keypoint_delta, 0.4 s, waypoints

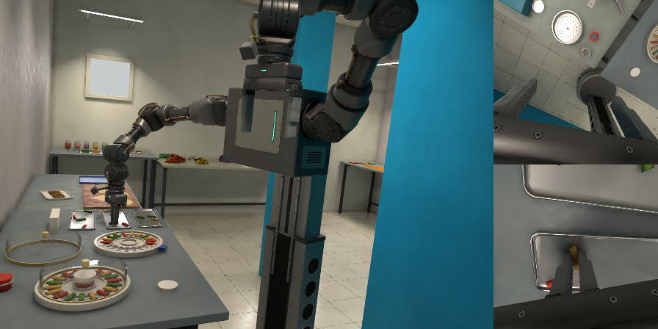R -511 491 1561, 0 100 1, -66 0 75, 11. L 42 23 740, 0 100 0, -66 0 75, 110. Base. Camera 509, 1 13 99, 100 -9 0

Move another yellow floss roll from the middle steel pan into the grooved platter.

R505466481497500502503500496 L500500500 B500500500
